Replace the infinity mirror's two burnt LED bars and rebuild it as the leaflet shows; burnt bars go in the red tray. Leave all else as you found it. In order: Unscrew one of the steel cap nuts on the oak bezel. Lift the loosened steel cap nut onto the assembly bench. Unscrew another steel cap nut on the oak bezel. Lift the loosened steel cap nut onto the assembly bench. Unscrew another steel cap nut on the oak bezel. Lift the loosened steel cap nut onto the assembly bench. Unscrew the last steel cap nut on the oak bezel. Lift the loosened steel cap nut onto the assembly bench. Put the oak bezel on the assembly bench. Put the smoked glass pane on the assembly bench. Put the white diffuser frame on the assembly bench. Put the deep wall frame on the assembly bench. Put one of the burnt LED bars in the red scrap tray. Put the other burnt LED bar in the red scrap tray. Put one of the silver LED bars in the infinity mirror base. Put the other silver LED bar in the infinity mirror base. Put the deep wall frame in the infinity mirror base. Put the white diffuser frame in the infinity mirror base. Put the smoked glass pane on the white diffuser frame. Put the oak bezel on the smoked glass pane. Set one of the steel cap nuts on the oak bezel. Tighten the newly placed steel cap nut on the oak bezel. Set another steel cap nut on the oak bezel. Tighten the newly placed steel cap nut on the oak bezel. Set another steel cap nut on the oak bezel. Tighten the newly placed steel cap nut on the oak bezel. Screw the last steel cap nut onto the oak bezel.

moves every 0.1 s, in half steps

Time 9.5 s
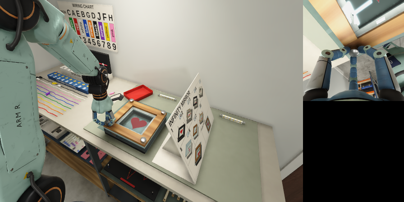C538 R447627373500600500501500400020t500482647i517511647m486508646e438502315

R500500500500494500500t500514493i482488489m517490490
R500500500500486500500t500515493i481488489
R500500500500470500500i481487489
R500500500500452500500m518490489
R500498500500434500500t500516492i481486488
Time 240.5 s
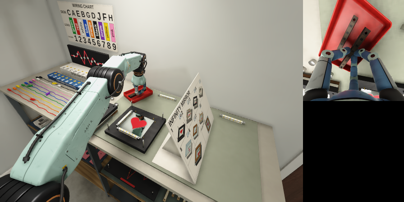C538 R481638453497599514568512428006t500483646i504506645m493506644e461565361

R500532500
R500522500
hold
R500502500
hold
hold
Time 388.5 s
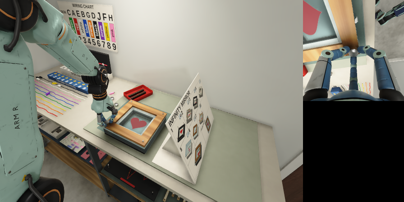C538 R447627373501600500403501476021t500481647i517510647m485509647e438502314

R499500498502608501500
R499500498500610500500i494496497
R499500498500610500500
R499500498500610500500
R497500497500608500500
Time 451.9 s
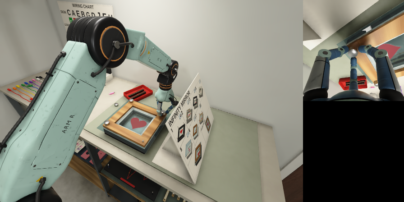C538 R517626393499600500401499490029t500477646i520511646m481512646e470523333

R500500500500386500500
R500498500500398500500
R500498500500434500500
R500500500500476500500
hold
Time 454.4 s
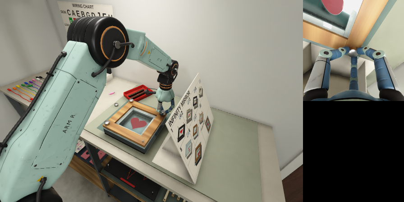C538 R518626394501600500566499575020t500480645i514510645m486510646e470523333

R495500496500614500500
R494500498500614500500
R494500498500612500500
R494500500502610501500
R494500500502610501500
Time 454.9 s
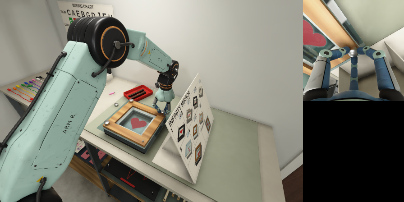C538 R518626393500600500598500479020t500481645i514510645m487511646e470523333

R496500501500612500500i484489490m516485489
R496500501500612500500
R495500503501612498500
R495500503501610498500
R495500503500612500500
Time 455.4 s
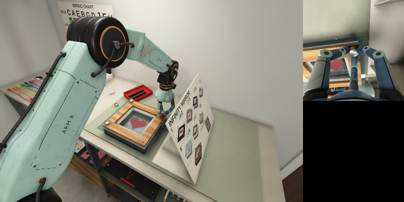C538 R518626393500600500530500405020t500481645i515510645m487510646e470523333

R497500503500612500500
R497500503501612498500
R497500503501604498500
R497500503501564498500
R499500504500524500500
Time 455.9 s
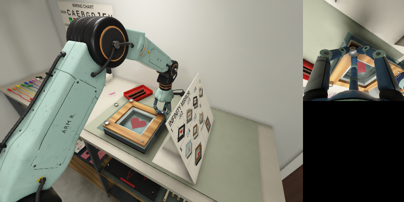C538 R517626393500600500451500413020t500480646i515510645m487510646e470523333

hold
hold
R499500502500496500500t500507497i491495495m508492495
R499500502500486500500t500499500i499500500m501500500
R499500502500448500500t500498500i502501500m498501500
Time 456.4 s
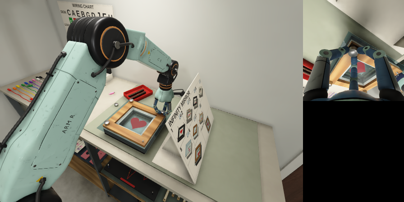C538 R517626393500600499459499409022t500479646i515511646m486510646e470523333

R499500502502410501500t500498500i502501500m498501500
R499500502502392501500
R499500502499388502500t500501500
R500500500498388501500t500501500
R500500500500388500500i500498499
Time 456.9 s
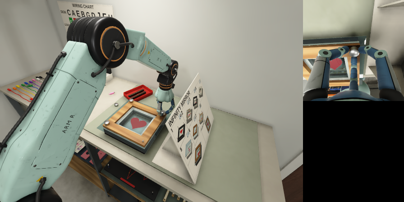C538 R517626393500600500556500417026t500479646i518512646m484511646e470523333

R500500500500388500500
R500500500499388502500i499498499
R500500500499388502500
R500500500499388502500
R500500500499388502500i499498500m502500499
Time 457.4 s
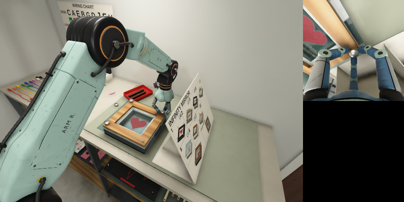C538 R517626393500600500600500508026t500479646i518511645m483511647e470523333

R500500500499388502500
R500500500500388500500
R499500502500386500500m503500499
R498500501499388502500
R498502499499388502500i499500500
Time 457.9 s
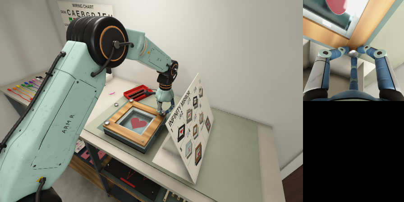C538 R517626393500600500542500591025t500479646i517510645m483512646e470523333

R500502500499388502500i500501500m504499499
R500500500498388499500m504499498
R500500500500388500500
R498500499499388502500
R498500499499388502500m503499499
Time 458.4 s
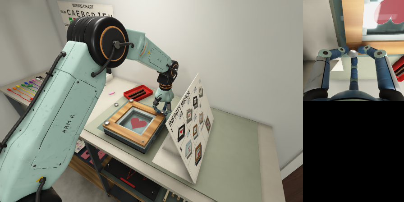C538 R517626393500600500442500581025t500479646i517510646m484512646e470523333

R500500500500390500500
R500500500500390500500
R500500500500388500500
R500500500500388500500m502499500
R500500500498388499500
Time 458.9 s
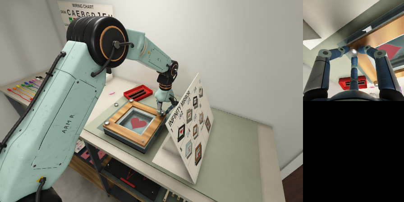C538 R517626393500600500400500490024t500478646i517511646m486511646e470523333

R500500500498388501500t500501499m501499500
R500500500499396502500
R500500500502436501500
R500498500500476500500t500501500m500499500
hold
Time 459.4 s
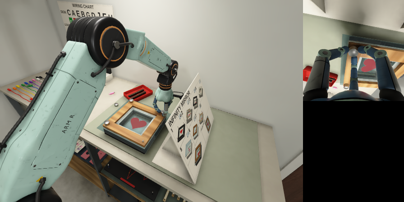C538 R517626393500600500424500435024t500479646i518511646m485511646e470523333

R500500500
Rt500498501i498498501m503496501
Ri502500501m502497501
R500500500500502500500t500501500i499499499m501498499
R502502501500504500500t500507498i493496496m507495495
R502502501500514500500t500509497i489494495m510493494
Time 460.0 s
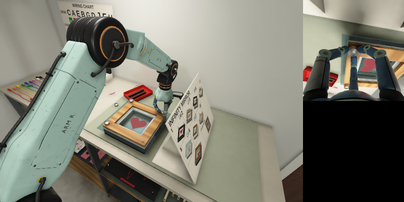C538 R517626393500600500423500436022t500479646i517510646m486509646e470523333

R500500500501550498500t500506498i493495497m507494496
R500500500501590498500t500506497i491495496m509493495
R500500500500608500500t500508496i490494495m511492493
R501500498500612500500t500510495i488493493m513491492
R501500498501610498500t500512495i486493493m514491491
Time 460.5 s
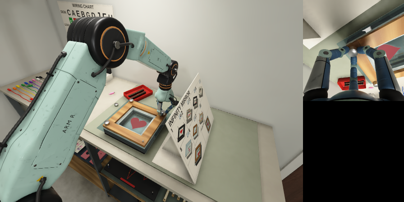C538 R517626394500600500400500509020t500479646i516509645m487509646e470523333

R501498498501610498500t500513494i485492492m516490490
R501498498500614500500
R499500498500614500500i486491492
R499498498500614500500
R497498497500612500500
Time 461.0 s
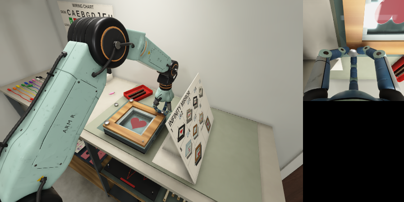C538 R518626394500600500459500591020t500480645i515509645m486509646e470524333

R497500497500610500500
R497498497501612498500
R495498496500612500500
R495500496500614500500
R494500498500612500500
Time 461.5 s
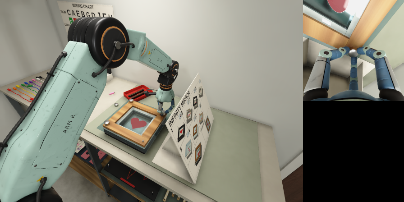C538 R518626393500600500558500581020t500481645i515510645m486509646e470523333

R494498498500612500500
R494498500500610500500
R494498500500612500500m517488489
R494498500500612500500
R496500501501612498500
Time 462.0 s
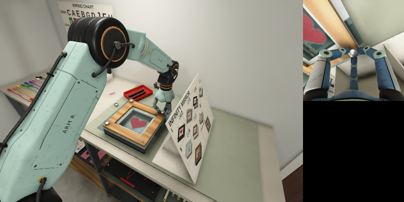C538 R518626393500600500599500489020t500481645i515511645m486510646e471523333

R495500503501610498500
R495498503500612500500
R495498503500612500500
R497498503501612498500
R497498503501612498500
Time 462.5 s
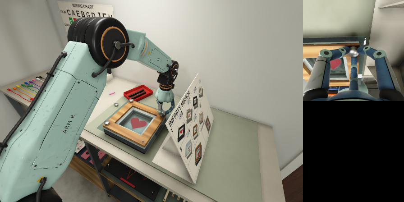C538 R518626393500600499540500408020t500481645i515510645m487510646e470524333

R497498503502612499500
R499498504502610499500
R499498502501604498500
R499498502500566500500
R499498502500524500500
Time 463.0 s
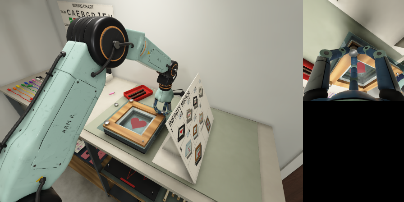C538 R517626393500600500453500412020t500481645i516510645m487509645e470523333

hold
hold
R499498502500496500500t500509496i489492494m512491493
R499498502500486500500t500503499i496497498m504497498
R500498500500450500500t500499500i501500500m499501500
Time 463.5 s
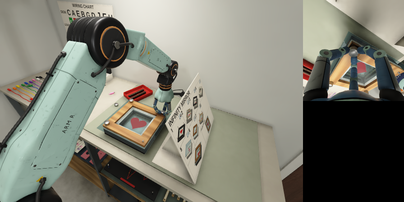C538 R517626393500600500455500411021t500480645i516510645m487510646e470523333

R500500500500410500500t500497500i503501500m497502500
R499500502499392502500
R500500500499388502500
R500500500499388502500t500501500
R500500500499388502500t500501500
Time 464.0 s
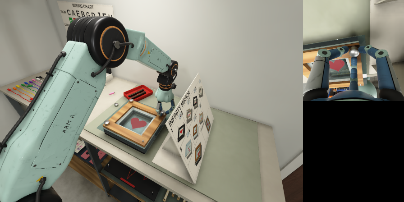C538 R517626393500600500546500411027t500478645i519512645m484511646e470523333

R500500500500388500500
R500500500500388500500
R500500500499388502500i499500500
R500500500499388502500
R502500501499388502500m502500500
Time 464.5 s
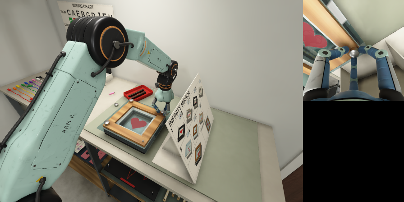C538 R517626393500600500600500497027t500478645i519512645m483512646e470523333

R500500500499388502500
R500502500499388502500m502499499
R500500500500388500500m503499499
R499500502500388500500
R498500501499388502500m503499499
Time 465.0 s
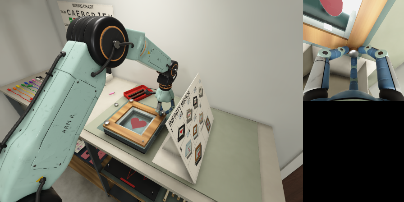C538 R517626393500600500552500586027t500478645i518512645m483512646e470523333

R498500499499388502500
R500500500500390500500m503499498
R500500500500388500500m504499498
R498500499498386501500
R500500500498388501500
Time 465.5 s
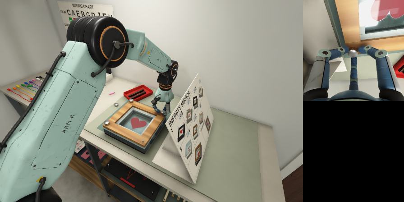C538 R517626393500600500451500587026t500478645i518512645m484511645e470523333

R500500500500388500500
R500500500500388500500
R498500499499388502500
R500500500499390502500
R500500500500388500500
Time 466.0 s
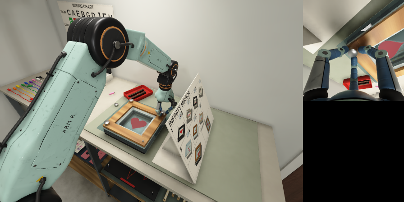C538 R517626393500600500400500501026t500478646i518512645m485511645e470524333

R500500500500388500500
R500500500499396502500m501500500
R501500498499434502500m499500501
R500500500500476500500
hold
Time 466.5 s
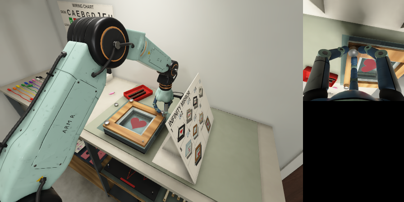C538 R517626393500600500424500435026t500478646i518512645m485511645e470524333

R500500500m499500500
Rt500503501i499498501m501497501
hold
R500500500500502500500t500498501i498498501m502497501
R500500500500504500500t500498500i497498500m499500500
R500500500500512500500t500504499i498499499m503498499
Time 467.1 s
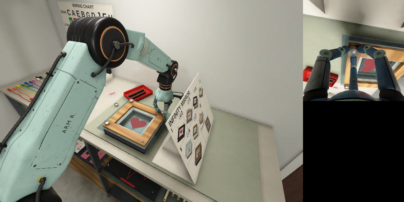C538 R517626393500600500423500436024t500478647i517510647m485509647e470523333

R500500500500550500500t500511496i491495495m511494494
R500500500501590498500t500515494i484491491m517490490
R500500500501610498500t500512495i486493493m514491492
R500500500500612500500t500513494i485492492m515490491
R501500498500612500500t500514493i484491491m517489490
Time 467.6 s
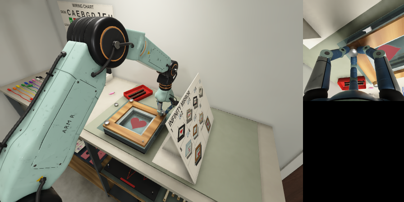C538 R517626394500600500400500509020t500480646i516509646m486509646e470524333

R499500498501610498500t500515493i483491490m518488489
R499500498501614498500
R499500498500614500500
R499500498500612500500
R497500497500612500500
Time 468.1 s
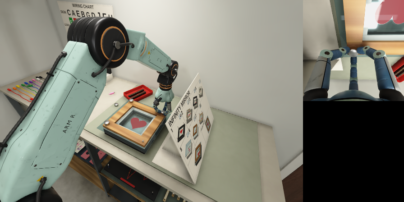C538 R518626394500600500459500591020t500481646i515510645m486509646e470523333

R496500499500610500500
R496500499500612500500i485490491
R496500499500612500500
R496500499500612500500
R496500499502612499500
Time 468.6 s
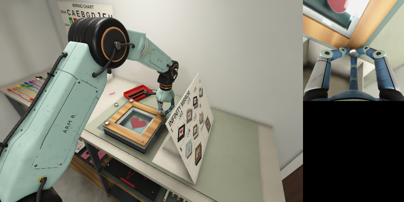C538 R518626393500600500559500581020t500481646i515510645m486509646e471524334

R496500499502612499500
R496500501500614500500
R496500501500612500500
R496500501501610498500
R496500501501612498500
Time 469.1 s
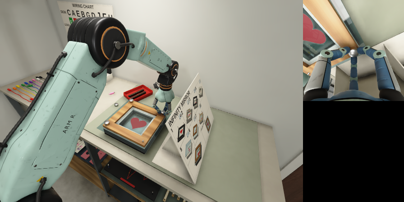C538 R518626393500600500599500489020t500482646i515510645m486510646e470524333

R495500503502610501500
R497500503502612499500
R498500501501612498500
R498500501500612500500
R498500501500612500500
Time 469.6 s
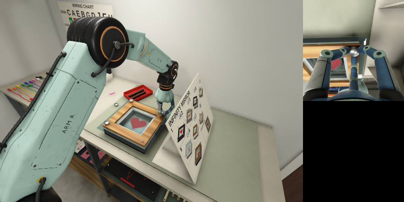C538 R517626393500600500540500408020t500482646i516510646m487510646e470523333

R499500502501612498500
R499500502501610498500
R499500502501604498500
R500500500500564500500
R500500500500524500500
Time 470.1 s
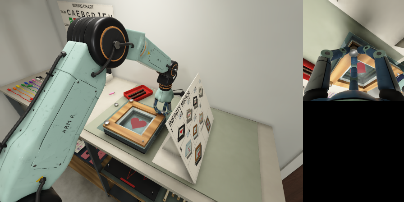C538 R517626393500600500452500412020t500482646i516510646m487510646e470523333

Rt500512495i485492493m515488490
Rt500509496i488494495m512490492
Rt500507497i491495496m509492494
R500500500500496500500t500503499i497498499m503497499
R500500500500486500500t500499500i501500500m499501500
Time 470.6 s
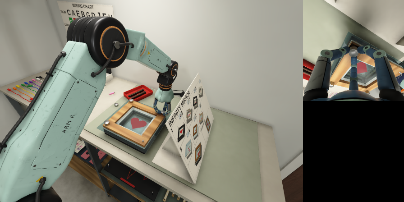C538 R517626393500600500451500413021t500481646i517510646m486510646e470523333

R500500500500448500500t500497500i503501500m498502500
R500500500498410501500
R500500500498394501500
R500500500499388502500t500500499
R500500500502388501500i499500500m497501500
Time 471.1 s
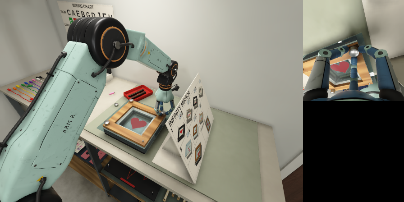C538 R517626393500600499527500404027t500478646i520511646m484511646e470524333

R500500500502388501500t500501500
R500500500499388502500t500500501
R500500500498388501500
R500500500499388502500
R500500500499388502500
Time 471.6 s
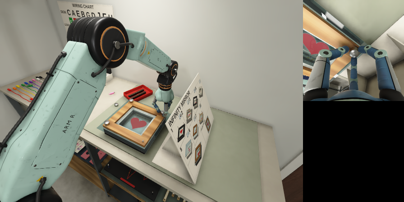C538 R517626393500600500597500476028t500478647i519511646m481512646e470523333

R500500500500388500500
R500500500500388500500
R500500500499388502500t500499500i501500500m499500500
R500500500499390502500
R500500500499390502500
